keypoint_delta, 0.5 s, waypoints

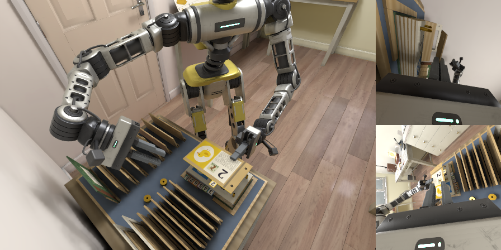R -104 394 283, 81 59 -4, -50 65 -57, 15. L 113 549 376, -67 -9 -74, 7 -100 7, 1. Base. Camera 642, -5 71 70, 100 7 0

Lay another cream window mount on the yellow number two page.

R445517474481525454474506444 L505507495502526494504517496
